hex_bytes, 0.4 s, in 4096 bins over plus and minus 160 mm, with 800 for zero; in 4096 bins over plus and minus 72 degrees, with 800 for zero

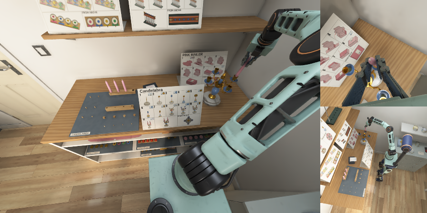R 546 374 631, 25 88 40, 81 3 -59, 15. Base. Head -7 53. Camera 716, 0 80 60, 100 0 0

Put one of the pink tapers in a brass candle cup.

79A7F98A8800800800F15800800800800800
